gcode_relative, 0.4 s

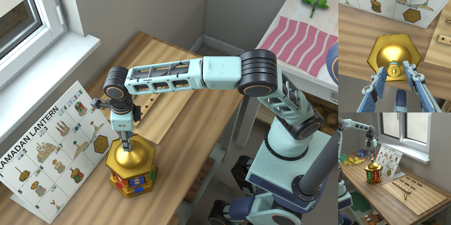R 481 298 255, 0 0 -100, 50 -86 -1, 41. Base. Camera 69 757 1242, 29 -51 -81, -87 -50 1

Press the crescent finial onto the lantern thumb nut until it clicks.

G91 G1 X-5.6 Y-4.0 Z17.7
